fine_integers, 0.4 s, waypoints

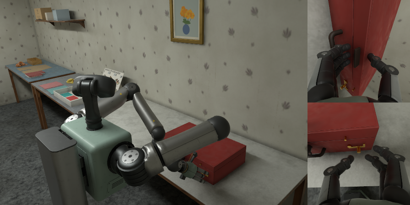R 527 -162 89, 77 -1 -64, -3 -100 -2, 27, tips 0 -21 146, 23 43 148, 0 23 148, -23 43 148. L 599 16 108, 79 -1 -61, 61 -4 79, 42, tips 0 31 145, 23 -28 147, 0 -29 147, -23 -29 146. Base. Camera -362 -874 949, 60 71 -36, 74 -66 -6
52750,-16202,8920,-28441,464,-13256,2690,0,-2116,14585,2303,4328,14842,0,2344,14825,-2303,4319,14837,59883,1633,10802,17085,16364,8323,4208,0,3126,14511,2303,-2815,14655,0,-2853,14670,-2303,-2910,14628,0,0,0

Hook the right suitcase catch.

52786,-16206,8908,-28442,462,-13251,1325,0,-1363,14573,2303,5268,14745,0,1725,14724,-2303,5259,14740,59880,1654,10633,17121,16399,8290,2702,0,2631,14400,2303,-2839,14655,0,-2875,14668,-2303,-2895,14622,1,0,0
